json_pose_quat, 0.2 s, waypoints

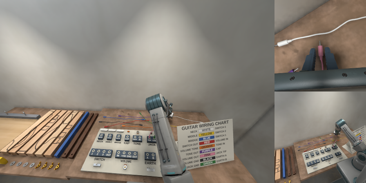R 715 -127 35, 45 -26 -86, -49 -87 1, 21. Base. Camera 13 155 770, 85 5 -53, 6 -100 0
{"arm": {"position": [0.715, -0.127, 0.035], "rotation": [0.071, 0.932, -0.244, 0.260], "gripper": 0.021}, "base": [0.000, 0.000, 0.000]}

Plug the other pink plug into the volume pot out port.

{"arm": {"position": [0.718, -0.129, 0.018], "rotation": [0.068, 0.932, -0.244, 0.259]}}
